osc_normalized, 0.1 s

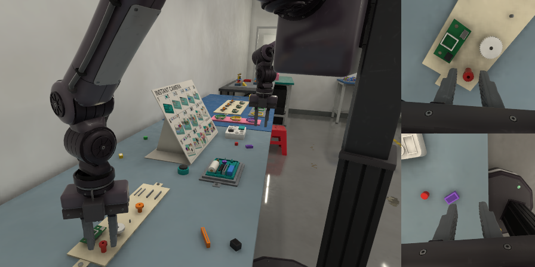R 288 -240 111, 0 0 -100, -94 -34 0, 30. L 269 531 31, 0 0 -100, -65 -76 0, 31. Base. Camera -124 741 391, 57 -76 -31, -80 -61 3

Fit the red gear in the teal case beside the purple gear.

[0.000, 0.000, 0.000, 0.000, 0.000, 0.000, 0.45, 0.000, 0.000, 0.000, 0.000, 0.000, 0.000, 1.00, 0.000, 0.000, 0.000]
